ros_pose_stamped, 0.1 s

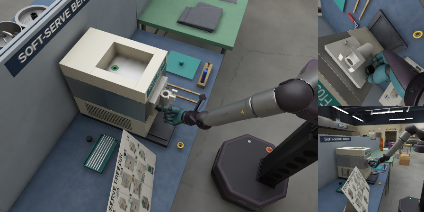R 657 282 255, 100 8 -1, 2 -33 -94, 23, tips 14 20 125, 17 71 125, 6 45 71, -10 42 62, -21 41 56. Base. Camera 443 847 1188, 20 -51 -83, -90 -43 4
pose: {position: {x: 0.6569, y: 0.2821, z: 0.2549}, orientation: {x: -0.596, y: 0.385, z: -0.558, w: 0.430}}
gripper: {position: 0.0225}
thumb: {thumb_x: 0.0145, thumb_y: 0.0203, thumb_z: 0.1247}
index: {index_x: 0.0170, index_y: 0.0709, index_z: 0.1254}
middle: {middle_x: 0.0063, middle_y: 0.0448, middle_z: 0.0705}
ring: {ring_x: -0.0098, ring_y: 0.0416, ring_z: 0.0623}
little: {little_x: -0.0210, little_y: 0.0406, little_z: 0.0562}
base: {forward: 0.0000, left: 0.0000, turn_left: 0.000}

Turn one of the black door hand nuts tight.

pose: {position: {x: 0.6570, y: 0.2827, z: 0.2546}, orientation: {x: -0.596, y: 0.386, z: -0.557, w: 0.431}}
gripper: {position: 0.0131}
thumb: {thumb_x: -0.0035, thumb_y: 0.0283, thumb_z: 0.1247}
index: {index_x: 0.0340, index_y: 0.0629, index_z: 0.1254}
middle: {middle_x: 0.0063, middle_y: 0.0448, middle_z: 0.0697}
ring: {ring_x: -0.0099, ring_y: 0.0415, ring_z: 0.0615}
little: {little_x: -0.0214, little_y: 0.0406, little_z: 0.0554}
